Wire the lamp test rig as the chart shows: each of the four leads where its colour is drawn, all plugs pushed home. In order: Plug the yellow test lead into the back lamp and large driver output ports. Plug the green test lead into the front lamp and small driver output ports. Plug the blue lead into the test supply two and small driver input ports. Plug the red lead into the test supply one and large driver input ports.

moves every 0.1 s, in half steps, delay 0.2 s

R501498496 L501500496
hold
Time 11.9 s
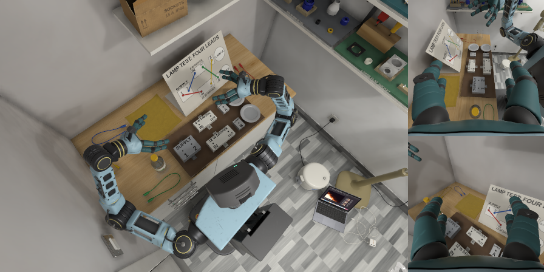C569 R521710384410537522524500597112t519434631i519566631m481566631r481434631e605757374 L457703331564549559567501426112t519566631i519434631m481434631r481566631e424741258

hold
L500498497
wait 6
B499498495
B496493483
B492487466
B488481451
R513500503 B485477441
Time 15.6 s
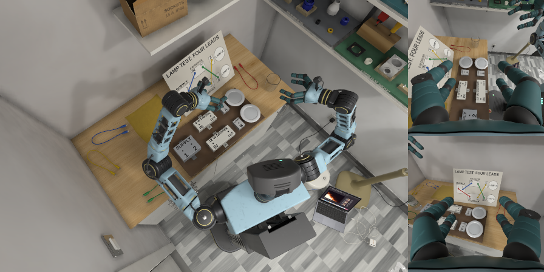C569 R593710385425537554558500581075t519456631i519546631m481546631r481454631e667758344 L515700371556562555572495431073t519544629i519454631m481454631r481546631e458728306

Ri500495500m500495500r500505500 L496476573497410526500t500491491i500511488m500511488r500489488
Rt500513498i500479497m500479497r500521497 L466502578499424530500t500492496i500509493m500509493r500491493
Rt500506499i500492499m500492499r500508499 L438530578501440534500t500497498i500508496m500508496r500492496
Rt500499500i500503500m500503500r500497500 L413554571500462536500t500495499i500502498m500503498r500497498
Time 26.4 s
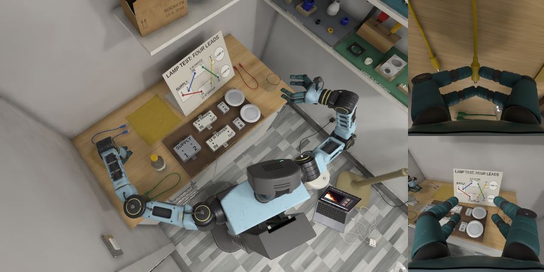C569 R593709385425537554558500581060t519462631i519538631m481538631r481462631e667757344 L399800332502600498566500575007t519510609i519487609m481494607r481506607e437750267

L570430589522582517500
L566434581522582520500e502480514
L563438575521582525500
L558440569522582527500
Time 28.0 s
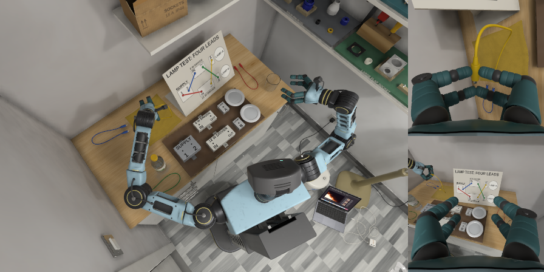C569 R593710385425537554558500581060t519462631i519538631m481538631r481462631e667758344 L441753383490576564528564429007t519510608i519487609m481494607r481506607e439741277

L585404532530568529500
L591402524532562520500
L592400516533556513500
L591404508532546505500
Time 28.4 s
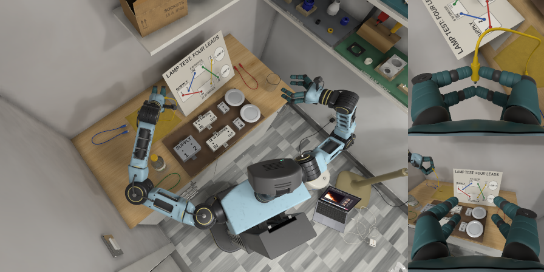C569 R593709385425537554558500581060t519462631i519538631m481538631r481462631e666758345 L456736391506563577483577439007t519510608i519487609m481494607r481506607e441738281

L586410502532536498500
L582418499530526491500
L578428495527520488500
L572440496520512485500e507494511
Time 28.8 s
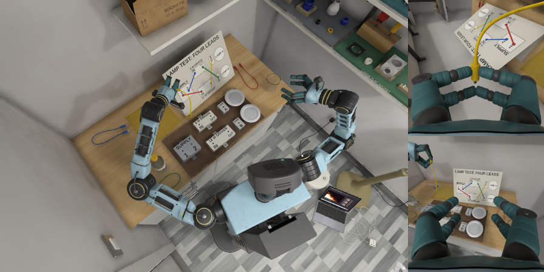C569 R593709385424537554558500581060t519462631i519538631m481538631r481462631e666758345 L473719393527548584467586462007t519510608i519487609m481494607r481506607e442737286

L567452497515506481500
L560462502509502482500
L555472505506500487500
L544482509503500490500
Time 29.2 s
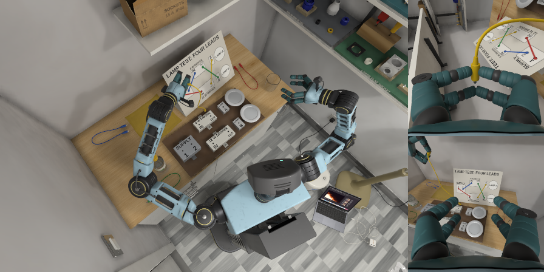C569 R593710385425537554558500581060t519462631i519538631m481538631r481462631e667758344 L486708393536535586473593474007t519510608i519487609m481494607r481506607e444735288

L535490507
L523494506501498496500
L514494501501498496500
L507496498
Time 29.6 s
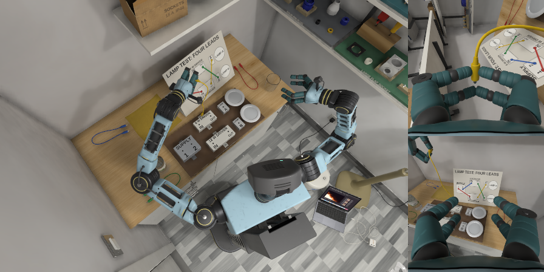C569 R593710385424537554558500581060t519462631i519538631m481538631r481462631e667757344 L494705395538531587478594476007t519510608i519487609m481494607r481506607e446734292

hold
hold
L500498497
hold
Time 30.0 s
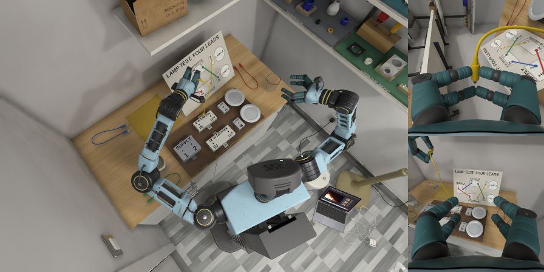C569 R593709385424537554558500581060t519462631i519538631m481538631r481462631e667758344 L495704395538531587480595476007t519510608i519487609m481494607r481506607e447734293

hold
hold
R500494497e500494500 L500494497e500494500
R500482497e500482500 L500482497e500482500
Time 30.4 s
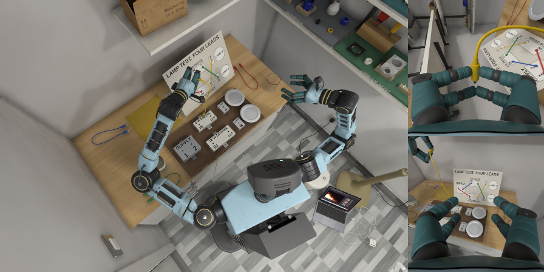C569 R593709385424537554558500581060t519462631i519538631m481538631r481462631e667758344 L495704395538531587480595476007t519510608i519487609m481494607r481506607e447734293

R500466497e500466500 L498466496e500466500
R499450494e501450498 L498450496e502454501
R499438494e504436498 L499438494e503444505
R498438496e504436498 L501438496e503444505
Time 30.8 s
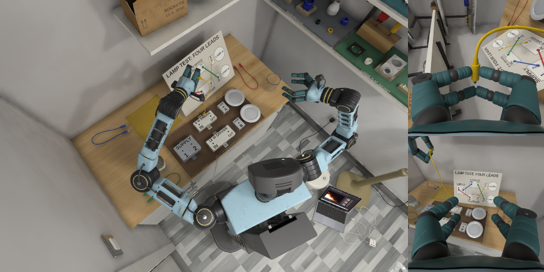C569 R593707385424537554558500581060t519462631i519538631m481538631r481462631e667755344 L495702395538531587480595476007t519510608i519487609m481494607r481506607e447731293

R500440497e503440500 L500440497e502446504
R500446497e500446500 L500446497e502448501
R500448497e500450500 L500448497e502450501
R500452497e500452500 L500452497e500452500
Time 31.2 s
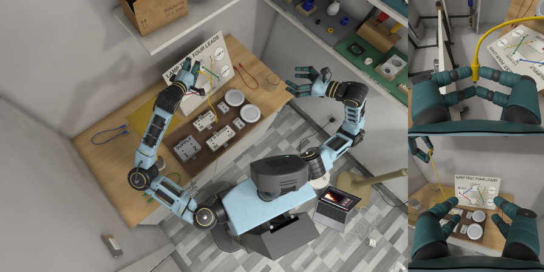C569 R593695385425537554558500581060t519462631i519538631m481538631r481462631e668744344 L495690395538531587480595476007t519510608i519487609m481494607r481506607e447721293

R500452497e500454500 L498452496e502454501
R498454496e500456500 L498456496e500456500
R498454496e500454500 L498454496e502456501
R498456496e500458500 L500456497e502458501
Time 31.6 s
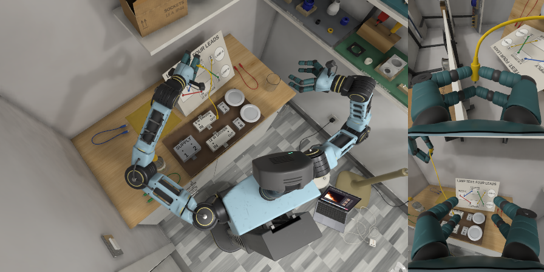C569 R593686385424537554558500581060t519462631i519538631m481538631r481462631e668735344 L495681395538531587480595476007t519510608i519487609m481494607r481506607e447712293

R500458497e500460500 L501458496e500458503
R500464497e494468501 L501464496e498462499
R501478496e493482502 Le497472498
L498490496
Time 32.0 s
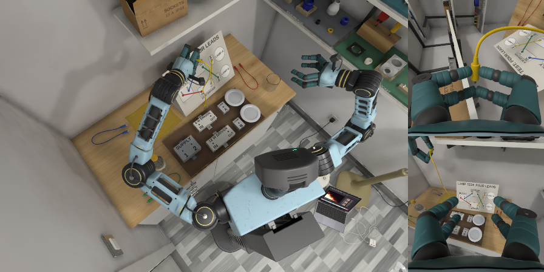C569 R593678385424537554558500581060t519462631i519538631m481538631r481462631e668727344 L495673395538531587480595476007t519510608i519487609m481494607r481506607e447704293

hold
hold
hold
hold
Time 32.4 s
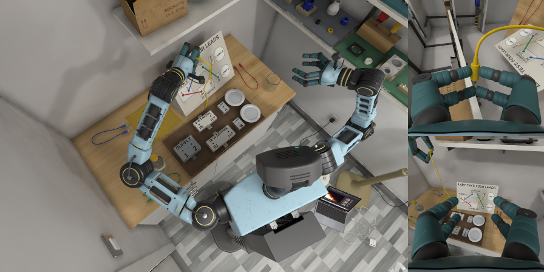C569 R593677385424537554558500581060t519462631i519538631m481538631r481462631e667725344 L495672395538530587480595476007t519510608i519487609m481494607r481506607e446701292

hold
R496508502501498498500
R493522512501494498500
R494544531505484497500 L500498497
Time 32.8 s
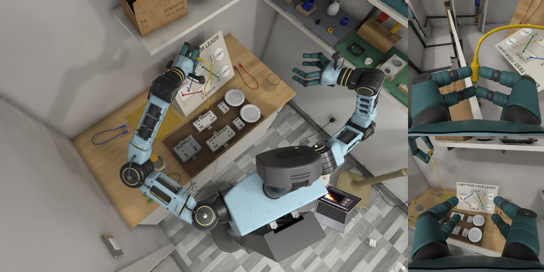C569 R593677385424537554558500581060t519462631i519538631m481538631r481462631e667725344 L495672395538531587480595476007t519510608i519487609m481494607r481506607e447701292

R496562547507472495500
R492576562506464492500
R481586569505462491500
R461590569500466490500
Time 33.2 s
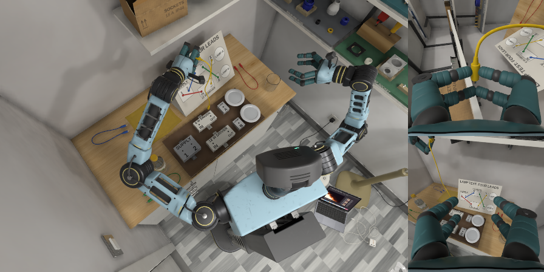C569 R592685391419537546548496588060t519462631i519538631m481538631r481462631e664732345 L495672395538531587480595476007t519510608i519487609m481494607r481506607e447701292

R440592560493472489500
R420590543487484487500
R408588529483494489500
R403588513482502491500
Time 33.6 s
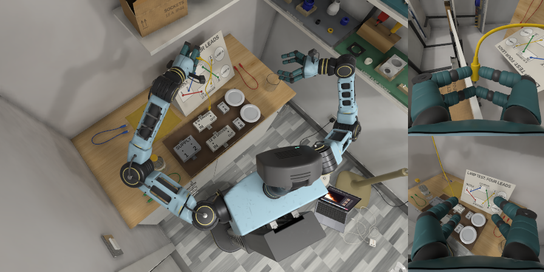C569 R584702403414543527528495596060t519462631i519538631m481538631r481462631e660737347 L495672395538531587480595476007t519510608i519487609m481494607r481506607e447701292

R402588499482508494500
R407590482485510496500
R411592470490512500500
R420596457496510502500 Lt500496498i500509494
